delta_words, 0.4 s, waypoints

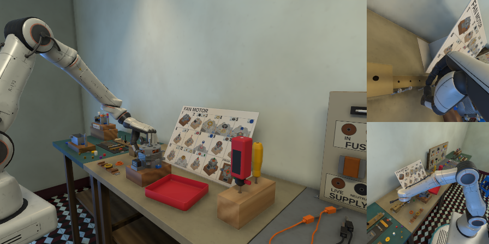R -178 331 988, 10 97 -20, 99 -8 10, 0, tips 24 54 155, 27 77 156, 9 62 102, -14 57 91, -30 56 82. Base. Camera 366, 0 17 99, 100 1 0

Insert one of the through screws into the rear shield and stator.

R right 0 cw 1t500504498i500498499m500500493r500501494l501501496 B500499500
